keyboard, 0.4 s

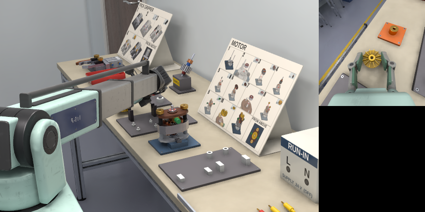R -176 710 1884, -62 61 50, 63 0 78, 49. Base. Camera 729, -2 36 93, 100 6 0

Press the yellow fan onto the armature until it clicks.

> d13 r61 s22 e8 x10
